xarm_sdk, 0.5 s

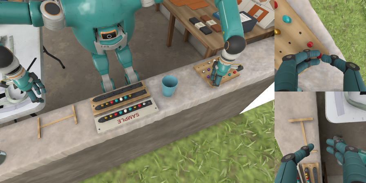R 381 -398 122, -1 1 -100, -100 0 1, 33, tips 0 -25 145, 12 24 146, -12 24 147. L 561 420 27, -1 0 -100, 79 -61 -1, 2, tips 0 11 130, 12 -8 131, -12 -8 131. Base. Camera 901 -101 679, -55 16 -82, 36 93 -5
right.set_servo_cartesian([380.7, -397.6, 122.4, 179.6, 0.7, -90.2])
right.set_gripper_position(220)
right.move_thumb(0.0, -25.4, 145.1)
right.move_index(11.5, 24.2, 146.3)
right.move_middle(-11.5, 24.4, 146.6)
left.set_servo_cartesian([561.3, 420.2, 27.3, -179.4, 0.2, 52.1])
left.set_gripper_position(12)
left.move_thumb(0.0, 10.8, 129.6)
left.move_index(11.5, -8.4, 131.3)
left.move_middle(-11.5, -7.8, 131.0)
base.move(0.0, 0.0, 0.0)

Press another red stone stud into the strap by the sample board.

right.set_gripper_position(221)
right.move_thumb(0.0, -26.2, 145.1)
right.move_index(11.5, 23.6, 146.4)
right.move_middle(-11.5, 24.5, 146.5)
left.set_servo_cartesian([554.7, 369.7, 82.0, -179.5, 0.1, 54.1])
left.set_gripper_position(0)
left.move_thumb(0.0, 7.9, 128.9)
left.move_index(11.5, -5.5, 130.4)
left.move_middle(-11.5, -5.8, 130.1)
